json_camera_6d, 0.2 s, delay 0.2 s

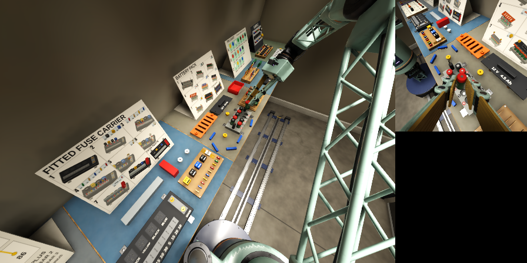R 318 -184 786, -54 75 39, -26 -59 77, 25. Base. Camera 1513, 0 -60 -80
{"arm": {"position": [0.318, -0.184, 0.786], "rotation": [-0.801, -0.310, -0.512, -0.264, -0.585, 0.767], "gripper": 0.025}, "base": [0.000, 0.000, 0.000]}

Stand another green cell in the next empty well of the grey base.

{"arm": {"position": [0.314, -0.118, 0.813], "rotation": [-0.625, -0.327, -0.709, -0.275, -0.758, 0.592], "gripper": 0.017}, "base": [0.000, 0.000, 0.000]}
